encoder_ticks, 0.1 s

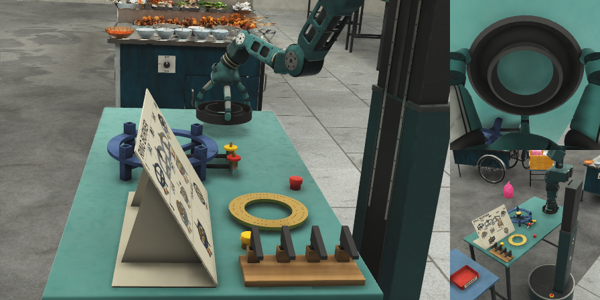R joints 74 25 73 22 -65 143, 253 -469 67, -1 0 -100, -76 65 1, 148, tips 0 -96 145, 83 48 144, -84 49 144. Torso joints 776. Base. Camera 848 1333 614, -30 -89 -34, -95 30 5
2891,2331,2884,2304,1307,3677,148,0,-96,145,83,48,144,-84,49,144,776,0,0,2048

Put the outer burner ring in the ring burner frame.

2827,2321,2955,2313,1233,3677,148,0,-60,154,34,20,153,-35,21,153,776,0,0,2048
